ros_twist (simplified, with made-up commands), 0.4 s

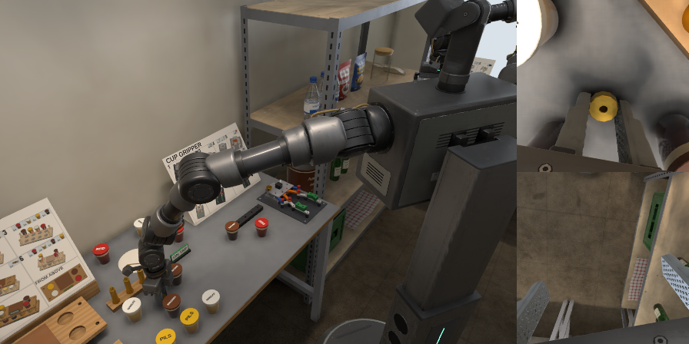R 399 -301 477, 0 0 -100, 63 78 0, 110. L 207 777 20, 0 0 -100, 88 -47 0, 25. Base. Camera -588 713 983, 79 -27 -55, -33 -95 -1

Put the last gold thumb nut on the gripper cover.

right_twist: {linear: {x: 0.000, y: 0.000, z: 0.000}, angular: {x: 0.00, y: 0.00, z: 0.00}}
right_gripper: {position: 0.110}
left_twist: {linear: {x: 0.009, y: -0.011, z: 0.145}, angular: {x: 0.00, y: 0.00, z: 0.07}}
left_gripper: {position: 0.016}
cmd_vel: {linear: {x: 0.000, y: 0.000}, angular: {z: 0.000}}
